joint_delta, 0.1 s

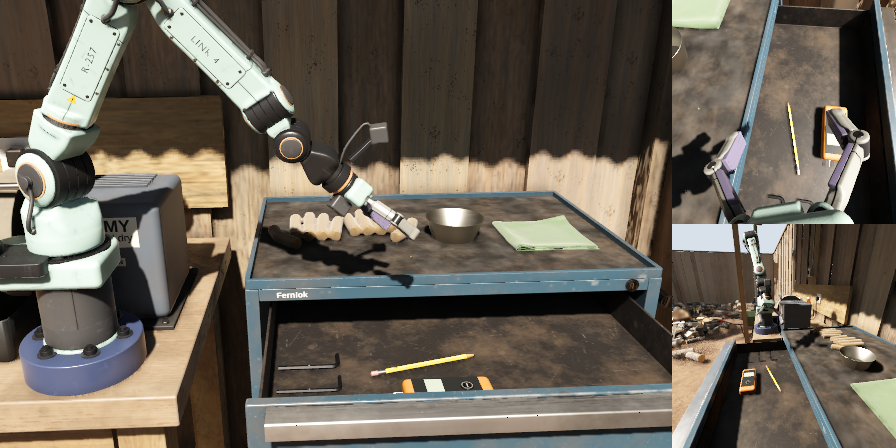R joints 117 27 29 123 1 -14 152, 10 -463 1076, 12 -73 -67, -94 -30 16, 78. Camera -802 -338 1371, 94 -4 -33, -5 -100 -1

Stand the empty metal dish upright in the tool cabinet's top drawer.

R419545543465577464504500
